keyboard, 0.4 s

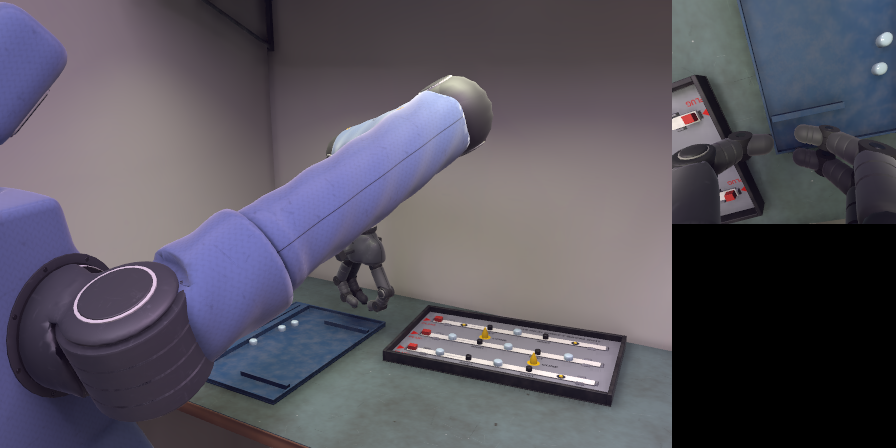R 47 575 1415, 0 100 -1, -65 1 76, 22, tips 0 -23 159, 15 21 160, -15 22 160. Base. Camera 635, -1 26 97, 100 3 0

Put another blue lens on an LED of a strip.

> a33 w8 e17
